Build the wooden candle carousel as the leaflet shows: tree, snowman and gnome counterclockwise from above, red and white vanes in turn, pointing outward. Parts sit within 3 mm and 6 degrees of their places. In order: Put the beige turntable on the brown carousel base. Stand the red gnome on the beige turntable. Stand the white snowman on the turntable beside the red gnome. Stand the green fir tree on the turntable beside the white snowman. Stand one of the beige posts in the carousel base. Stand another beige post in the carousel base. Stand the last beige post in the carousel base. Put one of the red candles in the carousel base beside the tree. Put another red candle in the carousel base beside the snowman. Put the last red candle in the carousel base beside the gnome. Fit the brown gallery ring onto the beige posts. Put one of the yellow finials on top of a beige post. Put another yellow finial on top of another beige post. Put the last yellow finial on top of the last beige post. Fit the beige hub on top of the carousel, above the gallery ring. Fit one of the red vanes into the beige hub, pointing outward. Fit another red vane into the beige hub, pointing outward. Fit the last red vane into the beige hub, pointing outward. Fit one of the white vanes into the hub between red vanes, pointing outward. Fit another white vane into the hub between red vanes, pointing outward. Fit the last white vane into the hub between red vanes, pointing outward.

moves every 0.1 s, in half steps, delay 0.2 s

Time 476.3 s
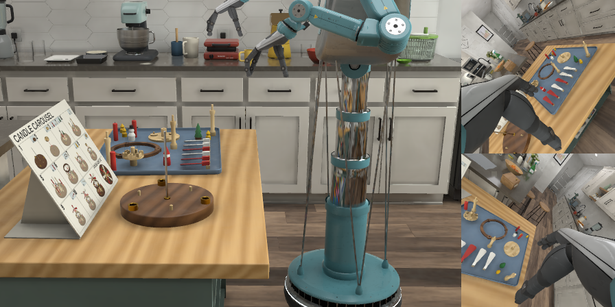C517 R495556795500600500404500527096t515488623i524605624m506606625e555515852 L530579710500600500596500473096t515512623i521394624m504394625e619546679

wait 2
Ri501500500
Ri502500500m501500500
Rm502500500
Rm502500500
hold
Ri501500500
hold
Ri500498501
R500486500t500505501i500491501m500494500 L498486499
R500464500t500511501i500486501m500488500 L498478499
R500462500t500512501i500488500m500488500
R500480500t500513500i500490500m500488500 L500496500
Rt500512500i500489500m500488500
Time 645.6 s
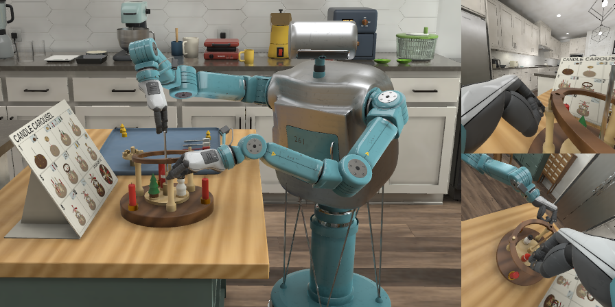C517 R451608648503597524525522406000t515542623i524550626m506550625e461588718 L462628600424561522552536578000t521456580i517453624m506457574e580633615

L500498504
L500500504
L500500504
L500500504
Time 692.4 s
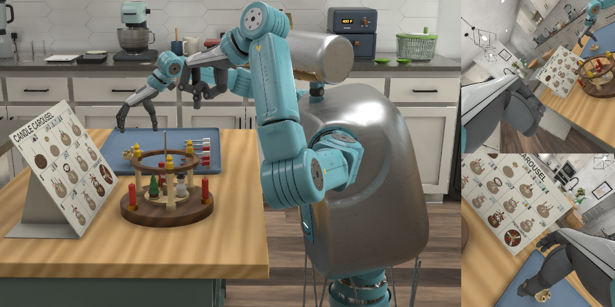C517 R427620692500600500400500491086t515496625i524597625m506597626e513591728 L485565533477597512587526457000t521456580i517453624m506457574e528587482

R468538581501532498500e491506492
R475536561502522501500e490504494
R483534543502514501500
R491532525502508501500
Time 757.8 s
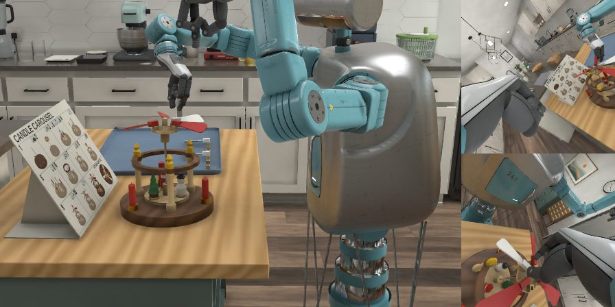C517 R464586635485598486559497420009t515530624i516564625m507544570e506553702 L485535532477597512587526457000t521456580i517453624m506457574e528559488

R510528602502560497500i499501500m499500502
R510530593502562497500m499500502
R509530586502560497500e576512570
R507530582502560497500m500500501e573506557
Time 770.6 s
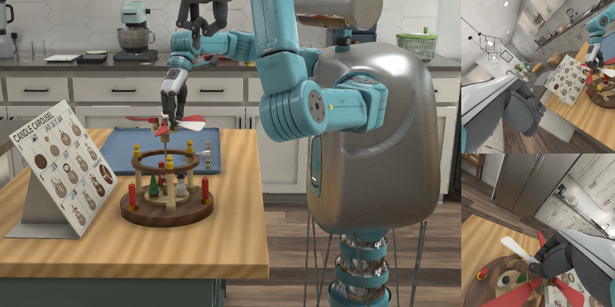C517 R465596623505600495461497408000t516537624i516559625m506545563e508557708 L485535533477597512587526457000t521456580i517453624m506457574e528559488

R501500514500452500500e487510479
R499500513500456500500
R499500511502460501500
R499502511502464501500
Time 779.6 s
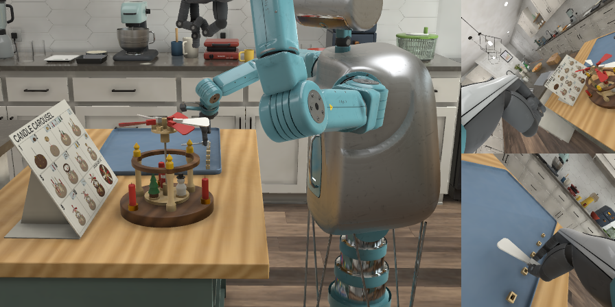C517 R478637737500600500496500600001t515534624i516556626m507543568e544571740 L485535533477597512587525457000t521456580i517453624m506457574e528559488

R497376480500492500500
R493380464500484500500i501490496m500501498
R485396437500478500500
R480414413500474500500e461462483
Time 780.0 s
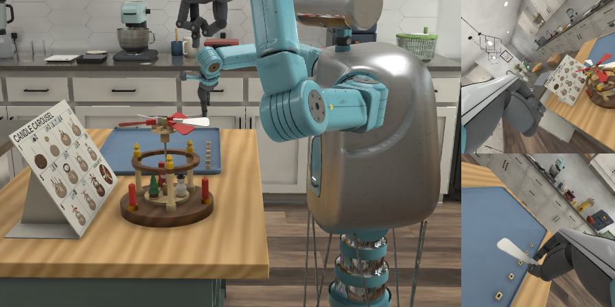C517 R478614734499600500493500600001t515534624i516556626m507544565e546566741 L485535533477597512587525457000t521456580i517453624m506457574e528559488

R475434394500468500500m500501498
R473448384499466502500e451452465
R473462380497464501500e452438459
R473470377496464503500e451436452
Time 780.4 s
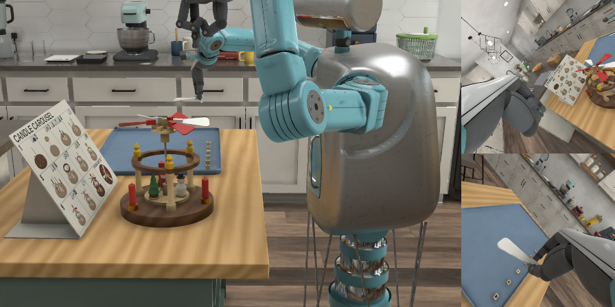C517 R473596711498600500469499595002t515534624i516556625m507545563e536557735 L484535533478597512587525457000t521456580i517453624m506457574e528559488

R473476377496464503500e452450450
R471478376496462503500
R471478376497460501500
R474476375497460501500
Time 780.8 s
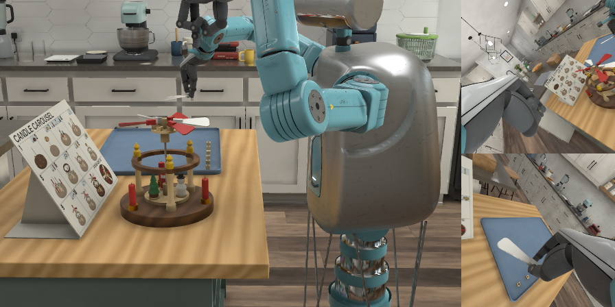C517 R467590685497600498444500583002t515534624i516556625m507545562e526545724 L485535533478597512587525457000t521456580i517453624m506457574e528559488

R474476375496462503500e455476438
R471476376496462503500e457476430
R471478376496464503500e459480426
R471480376496466503500e460486420
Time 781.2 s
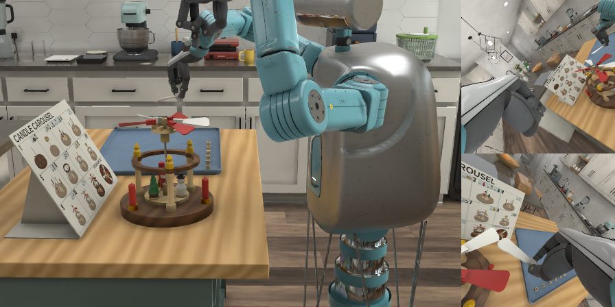C517 R462586661497600496425501566002t515534624i516556625m507545562e517542714 L485535533477597512587525457000t521456580i517453624m506457574e528559488

R472482379496468503500e464490418
R472486381497472501500e468496418
R474494391497476501500e473500421
R478506408497482501500e477508430
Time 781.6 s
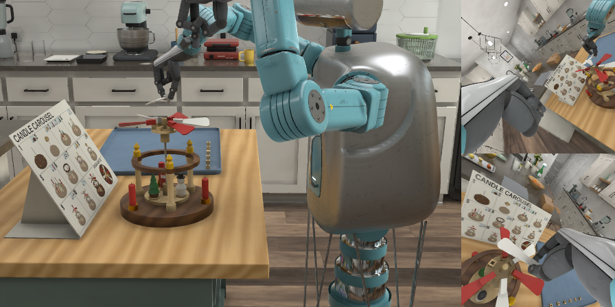C517 R456581631498600493410501544002t515534624i516556625m507545562e507538692 L485535533477597512587525457000t521456580i517453624m506457574e528559488

R487528442497490501500e485516462
R493548475e485530487
R497548496e488532505
R500536500499500502500t502511497i502490497
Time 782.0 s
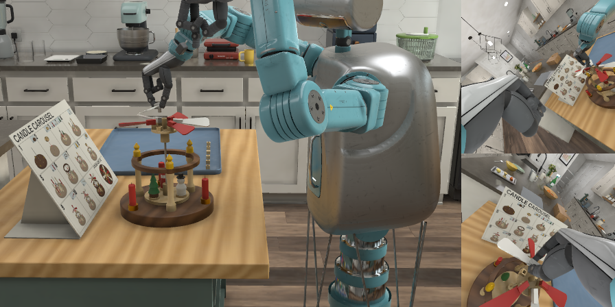C517 R453586618499600492407502536002t515534624i516556625m507545562e503541681 L485535532477597512587525457000t521456580i517453624m506457574e528559488

R499520502
hold
hold
hold
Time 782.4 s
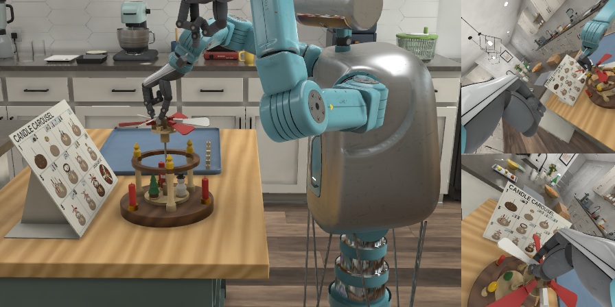C517 R453591618498600491407502536001t516535624i517557626m507545562e502544682 L485535533477597512587525457000t521456580i517453624m506457574e528559488

hold
R502502501502504501500
R502504501503506502500
R502506501
R500510500
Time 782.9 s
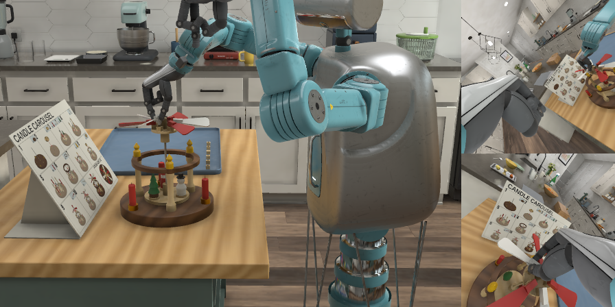C517 R453592618497600493407500538001t516535624i517557626m507545562e502544681 L485535533477597512587525457000t521456580i517453624m506457574e528559488

R499512502
R500512500
R500510500
R500510500
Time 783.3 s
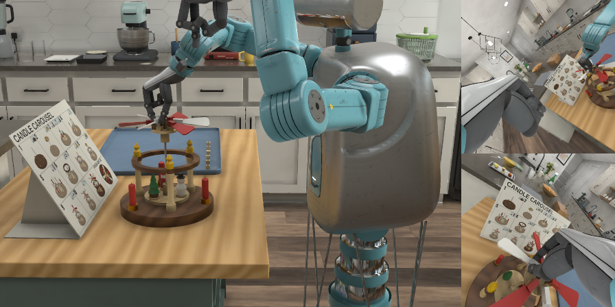C517 R453594618497600493408500538001t516535624i517557626m507545562e502545681 L485535533477597512587525457000t521456580i517453624m506457574e528559488

R500510500
R500508500
hold
hold
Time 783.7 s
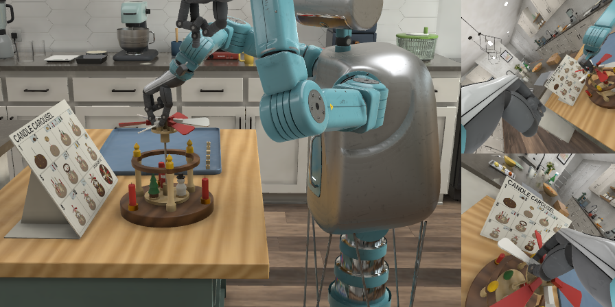C517 R453596618497600493408500538001t516535624i517557626m507545562e502546682 L485535533477597512587525457000t521456580i517453624m506457574e528559488

hold
R500500500500494500500
R503500499500490500500
R503500499500488500500
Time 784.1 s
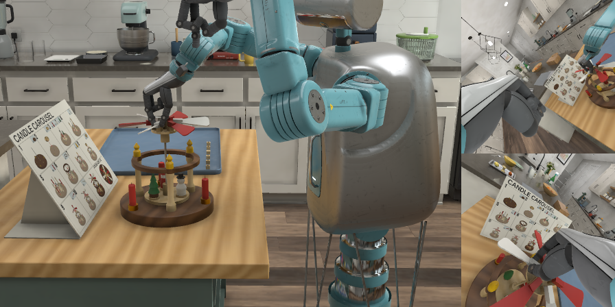C517 R453596618497600493407500537001t516535624i517557626m507545562e502547682 L485535533477597512587526457000t521456580i517453624m506457574e528559488

R503500499500490500500
R503500499500494500500
hold
hold
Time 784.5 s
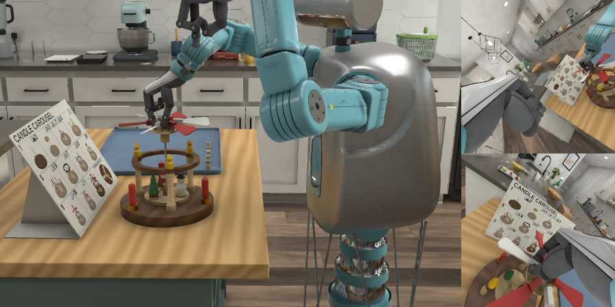C517 R454596618498600493405500530001t516535624i517557626m507545562e502547684 L485535533477597512587526457000t521456580i517453624m506457574e528559488

hold
Rt501505498i501495498
Rt499500500i500499500
Rt500499500i500501500
Rt500498500i500501500
Rt500498500i500502500
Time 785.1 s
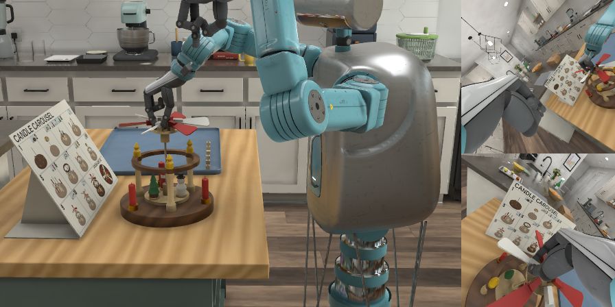C517 R454596618498600493405500530003t516534624i517557626m507545562e502547684 L485535533477597512587525457000t521456580i517453624m506457574e528559488

Rt500497500i499503500
Rt500495500i499507499m500499504
Rt500497500i499505499m500500505
Rt500499500m500499507
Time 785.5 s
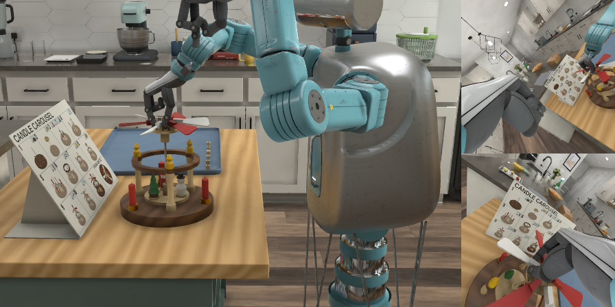C517 R454596618498600493405500530007t515531624i516560626m507545562e502547684 L485535533477597512587525457000t521456580i517453624m506457574e528559488

Rt500501500m500499503
R500488500m499500502
R500466500m499500505
R507448508500498500500
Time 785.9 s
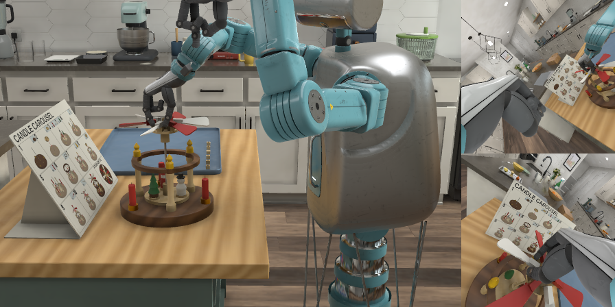C517 R454596618498600493405500530011t515529624i516565625m507544569e502546684 L485535533477597512587525457000t521456580i517453624m506457574e528559488

R520438525500496500500m500499504e520466530
R541446550501492498500m500500502e529466555
R559458574503488499500
R555474570503488499500
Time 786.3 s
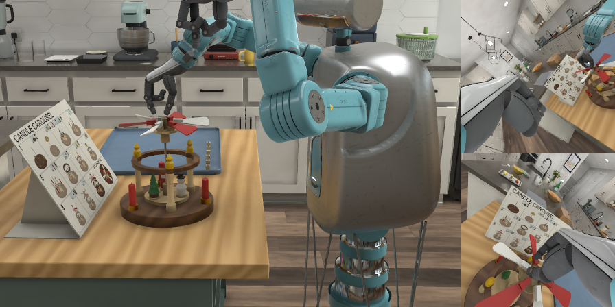C517 R456586620498600493404500529010t515529624i516565625m506544574e504542686 L485535532477597512587526457000t521456580i517453624m506457574e528559488

R530490537
hold
hold
hold
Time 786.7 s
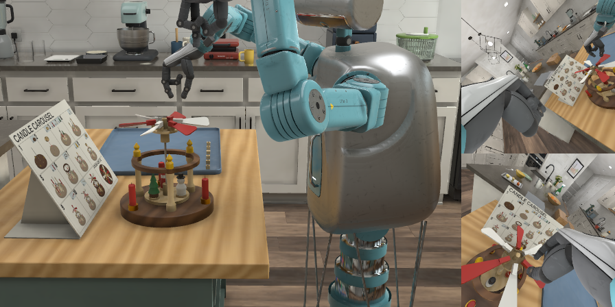C517 R465580633498600494402500522010t515529624i516565625m506544574e510539701 L485535533477597512587526457000t521456580i517453624m506457574e528559488

R531490543503492499500t500493500i500506500
R562480581505484498500t500488500i500512500
R577478596504482500500t500483500i500516500
R574480592504482497500t500482500i500517500
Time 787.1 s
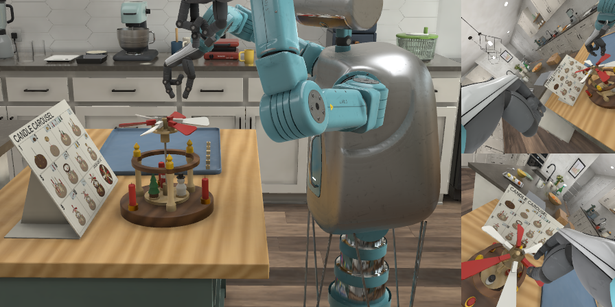C517 R469579638499600496402500518015t515526624i516568625m506544575e515540710 L484535532478597512587525457000t521456580i517453624m506457574e528559488

R567484581504484497500t500482500i500517500e577512580
R558488572504486497500t500487500i500513500
R550494562504490497500
R539500549503494499500
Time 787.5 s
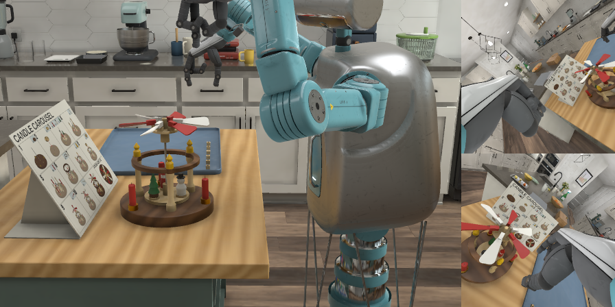C517 R483575655499600498400499507044t515507624i516587626m506544575e527542724 L485535533477597512587526457000t521456580i517453624m506457574e528559488

R529506534
R519510524501498498500
hold
R503502504
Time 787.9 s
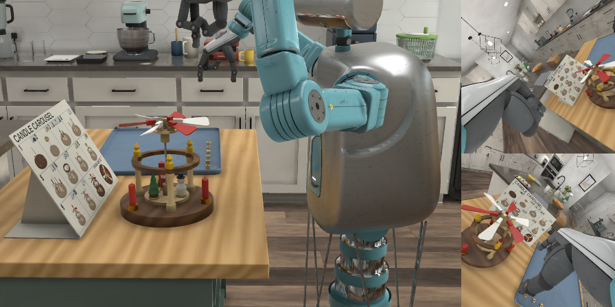C517 R491575666499600499400499502055t515499624i515594625m506544575e538547734 L485535533477597512587526457000t521456580i517453624m506457574e528559488

hold
hold
hold
Lt500499506i499490503m500500504
Lt498508529i498477504m499497520
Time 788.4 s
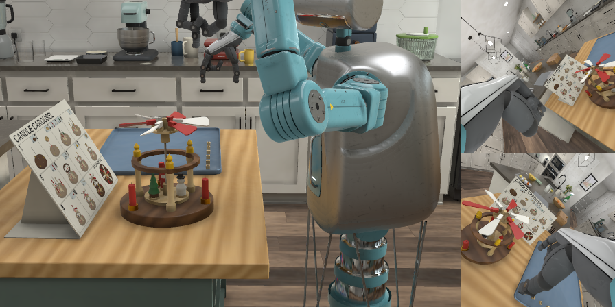C517 R492576668500600499400500501055t515499624i515594625m506544575e540548735 L485535533477597512587526457000t521456580i517453624m506457574e528559488

Lt496533543i500455503m498477542
Lt495551534i503457499m498445544
Lt496545515i504464496m499448528
Lt498527500m500466508
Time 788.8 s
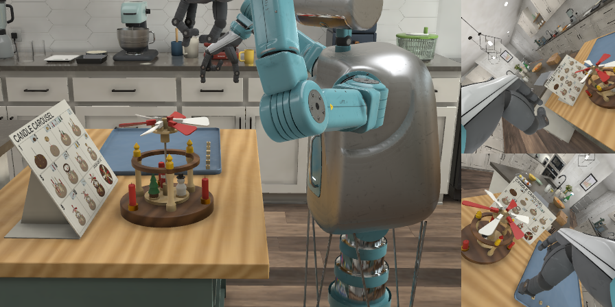C517 R492576668500600499400500501055t515499624i515594625m506544575e540548735 L485535533477597512587526457045t517484623i517415629m504434618e528559488

Lt499511498i503489497m500483500
hold
Lt500502499
Li500498499
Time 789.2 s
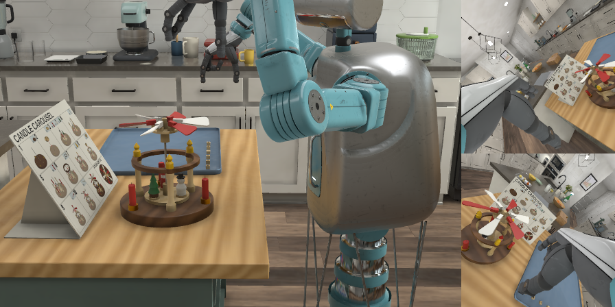C517 R492576668500600499400500501055t515499624i515594625m506544575e540548735 L485535533477597512587525457096t515511623i521396625m504396626e528559488

hold
Lt500501500
hold
hold
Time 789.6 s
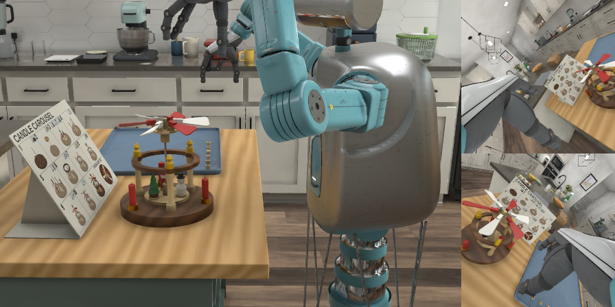C517 R492576668500600499400500501055t515499624i515594625m506544575e540548735 L485535533477597512587526457096t515512623i521398625m504394626e528559488

hold
hold
hold
hold
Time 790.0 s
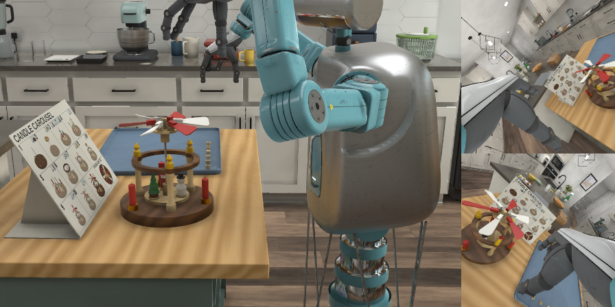C517 R492576668500600499400500501055t515499624i515594625m506544575e540548735 L485535533477597512587525457096t515512623i521398625m504394626e528559488

hold
hold
hold
hold
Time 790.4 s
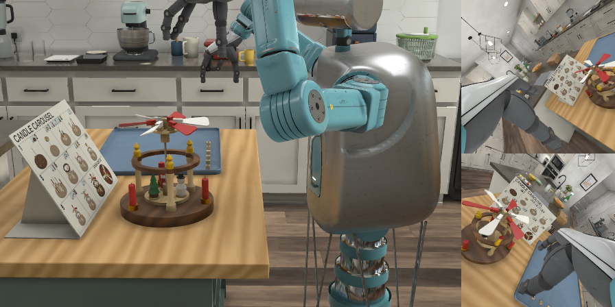C517 R492576668500600499400500501055t515499624i515594625m506544575e540548735 L485535533477597512587525457096t515512623i521398625m504394626e528559488

done
